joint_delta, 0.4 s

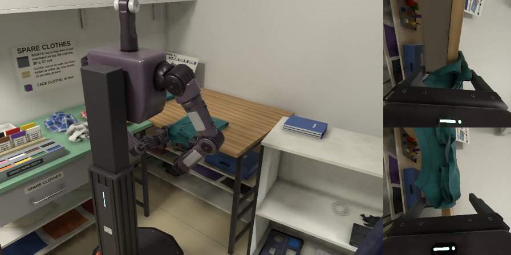R joints 15 27 -91 70 71 -5 -40, 472 -107 796, 98 18 -6, 6 -1 100, 109. L joints 18 20 -91 59 70 -9 -36, 510 105 779, 99 -11 -6, 6 -1 100, 109. Torso joints 790. Base. Camera -934 -870 1661, 78 45 -43, 51 -86 2

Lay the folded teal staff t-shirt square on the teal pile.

R517465516449481509512500 L515466518438479518525500 B500500500
